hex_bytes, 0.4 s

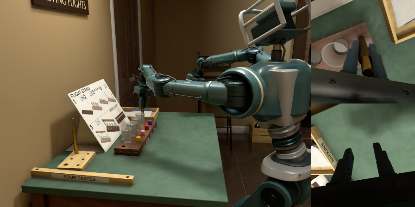R 207 348 1579, -30 95 7, 92 31 -25, 35. L -83 367 1397, -14 98 16, 71 -1 70, 16. Base. Camera 488, -1 25 97, 100 3 0

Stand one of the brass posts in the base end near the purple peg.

800800800800800800AE77FA7FD817800800800FF6800800800
